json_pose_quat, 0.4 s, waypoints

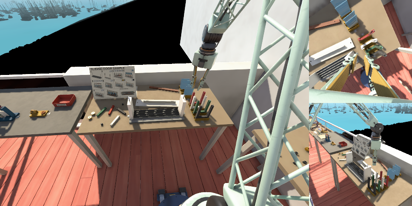R 747 -145 279, 0 1 -100, -61 -79 0, 30. Base. Camera 62 204 783, 72 -5 -69, -7 -100 0
{"arm": {"position": [0.747, -0.145, 0.279], "rotation": [0.003, -0.947, 0.322, 0.001], "gripper": 0.030}, "base": [0.000, 0.000, 0.000]}

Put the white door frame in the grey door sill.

{"arm": {"position": [0.758, -0.197, 0.270], "rotation": [-0.002, -0.855, 0.519, -0.001], "gripper": 0.029}}
